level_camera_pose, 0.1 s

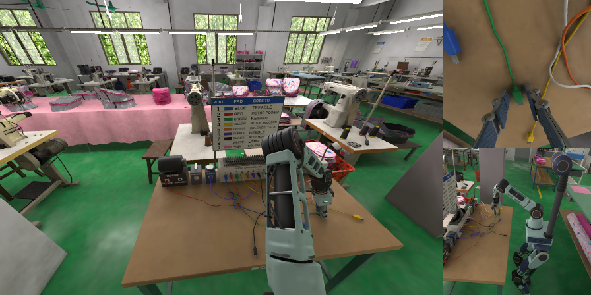R 518 697 472, 35 94 -2, 6 0 100, 34. Base. Head -6 32. Camera 722, 0 53 85, 100 0 0
R629674368535594498506500600034 B500500500 E500500

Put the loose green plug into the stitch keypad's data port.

R629674368534594498506500600024 E500499
